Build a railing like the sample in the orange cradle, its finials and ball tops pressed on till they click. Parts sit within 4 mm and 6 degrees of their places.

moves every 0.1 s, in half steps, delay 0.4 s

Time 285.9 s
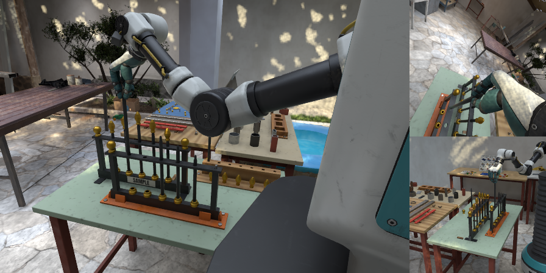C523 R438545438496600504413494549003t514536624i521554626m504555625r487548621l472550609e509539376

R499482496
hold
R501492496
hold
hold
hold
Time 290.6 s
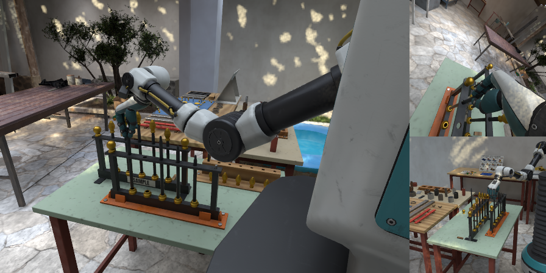C523 R439579439496600502413495549003t515536624i521554626m504555625r487548621l472550609e517551373

hold
R501496496
R501498496
R502500494502500501500
R500500494504500499500
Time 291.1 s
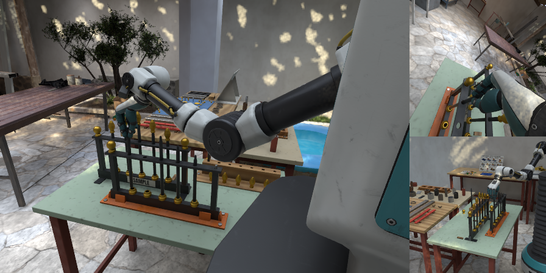C523 R439579439496600502413495549003t515537625i521554626m504554625r487548621l472550609e517551373

R500500494
R499500496504500499500
R501504496
R501506496
R503506497
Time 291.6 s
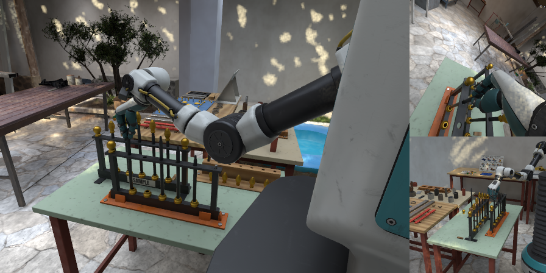C523 R439579438496600504413495549003t515537625i521554626m504554625r487548621l472550609e517552372

R503510497
R501496498500500500500
hold
hold
hold
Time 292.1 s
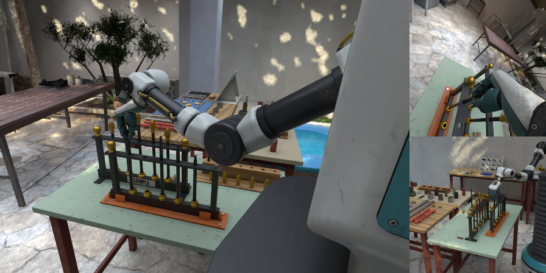C523 R439581438496600505413494549002t515537625i521554626m504554625r487548621l472550609e517553371

hold
Rt501512496m500497499
R501494496
R501488496
R501482496
R501482498
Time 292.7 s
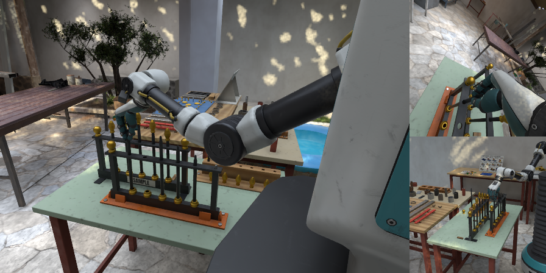C523 R439581438496600505413494549002t516537625i521554626m504554625r487548621l472550609e517553371

hold
hold
R501494496
hold
Rt500511496m501497498
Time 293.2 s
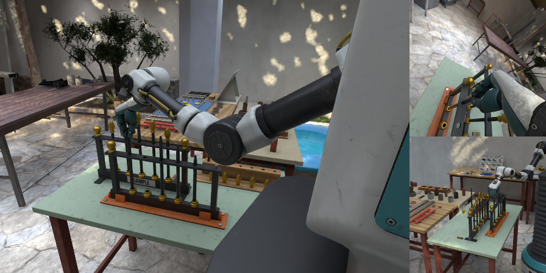C523 R439579438496600505413494549002t515537625i521554626m503554625r487548621l472550609e517553371

hold
hold
hold
hold
hold
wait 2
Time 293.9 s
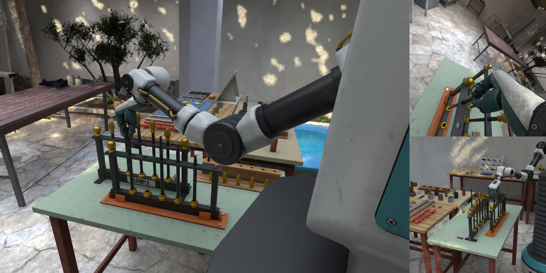C523 R439579438496600505413494549003t515537624i521554626m504555625r487548621l472550609e517553371

hold
R499496496
R499500496502500501500
R499502496504500501500
hold
R502498494504500499500
R502498494504500499500
R500502494
R499504496502500501500
R501508496
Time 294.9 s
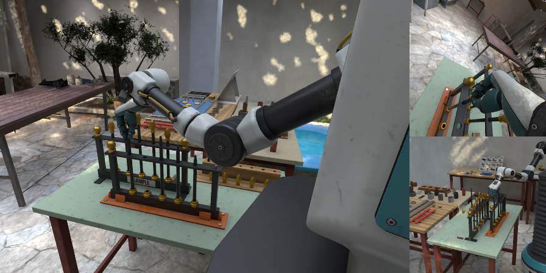C523 R439580438495600507413493549003t515537624i521554626m504555625r487548621l472550609e517553371

R501510496
R501508498
R501506498
R501506498
R501508496
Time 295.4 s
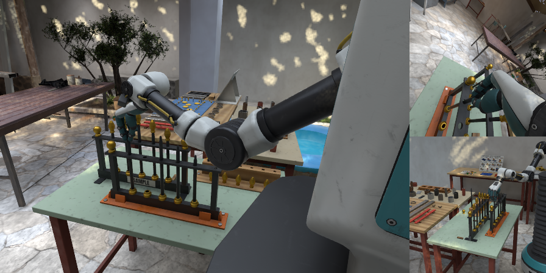C523 R439582438495600508413492549003t515537624i521554626m504555625r487548621l472550609e518555369

R501508496
R501506496
R499506497
R499508497
R499508496
